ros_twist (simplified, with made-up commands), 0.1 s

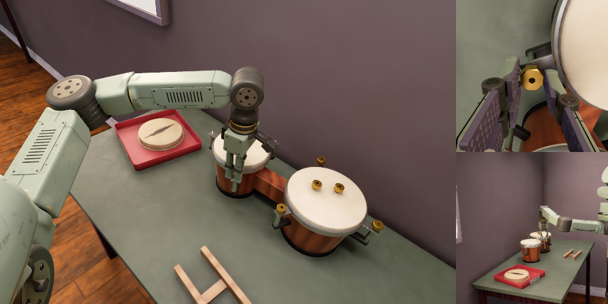R 619 -303 177, 0 0 -100, 92 -39 0, 24. Base. Camera 122 -303 697, 74 4 -68, 12 -99 7

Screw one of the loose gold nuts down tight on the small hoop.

twist: {linear: {x: 0.004, y: -0.007, z: -0.001}, angular: {x: 0.00, y: 0.00, z: -2.22}}
gripper: {position: 0.018}
cmd_vel: {linear: {x: 0.000, y: 0.000}, angular: {z: 0.00}}
